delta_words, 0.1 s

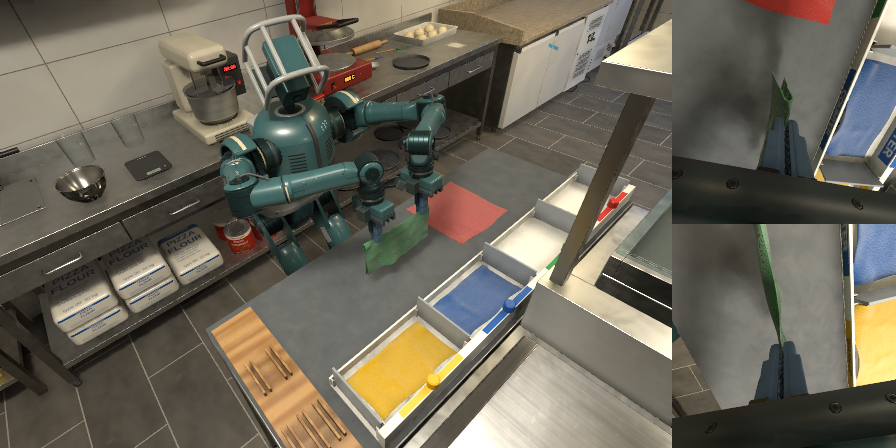R 46 691 733, 6 99 -9, 64 -11 -76, 2. L 184 691 835, 6 100 -7, 63 -9 -77, 2. Base. Camera 876, -6 65 75, 100 9 0

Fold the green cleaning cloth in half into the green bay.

R right 0 open 3 L right 0 open 3 B500535500
